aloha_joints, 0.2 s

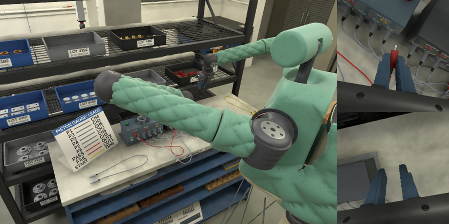R joints 112 72 -120 125 -105 75 -104, 656 -414 211, 24 -9 -97, -37 -93 -1, 23. L joints 103 21 -120 122 -121 67 -73, 643 -51 133, 43 -4 -90, -9 -100 0, 11. Torso joints 788. Camera -20 901 957, 49 -68 -55, -80 -60 3
[1.799, 0.359, -2.086, 2.138, -2.114, 1.177, -1.282, 0.10, 1.953, 1.265, -2.090, 2.185, -1.834, 1.302, -1.808, 0.20, 0.788]

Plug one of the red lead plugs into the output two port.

[1.779, 0.281, -2.069, 2.113, -2.132, 1.115, -1.392, 0.00, 1.951, 1.264, -2.090, 2.185, -1.836, 1.300, -1.807, 0.20, 0.789]
